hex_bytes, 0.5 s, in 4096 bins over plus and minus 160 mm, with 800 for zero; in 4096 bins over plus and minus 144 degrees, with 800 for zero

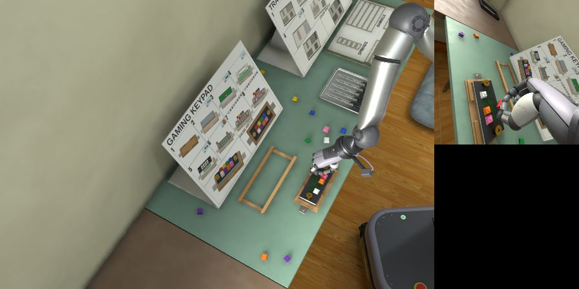R 183 1228 637, 0 100 0, -100 0 -2, 0, tips 14 32 91, 16 44 92, 5 38 52, -8 36 47. Base. Camera 1312, -9 85 52, 99 10 0

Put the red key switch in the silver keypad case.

8078037FF800800800FFF800800800800800800800800800800800800A16EFE714
